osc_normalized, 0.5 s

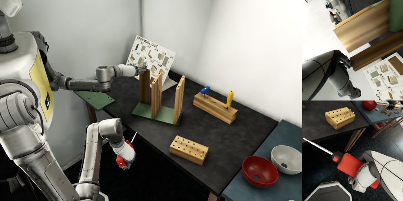R 371 -86 827, -30 25 -92, 76 -52 -39, 0, tips 17 40 129, 24 57 131, 6 49 131, -11 57 130. L 563 412 1032, 59 80 -15, -81 59 -2, 76, tips 11 -5 134, 19 -96 135, 6 -97 135, -11 -97 132. Base. Camera 313 -802 1736, 21 76 -61, 96 -26 0

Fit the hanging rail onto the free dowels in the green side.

[-0.001, -0.003, 0.001, 0.000, 0.000, 0.000, 1.00, 0.000, 0.000, 0.000, 0.000, 0.000, 0.000, 0.000, 0.000, 0.000, 0.000, 0.000, 0.000, -0.004, 0.000, -0.034, 0.000, 0.000, 0.000, -0.46, 0.000, 0.000, 0.000, 0.033, 0.001, -0.004, 0.000, 0.000, 0.000, 0.000, 0.000, 0.000, 0.000, 0.000, 0.000]
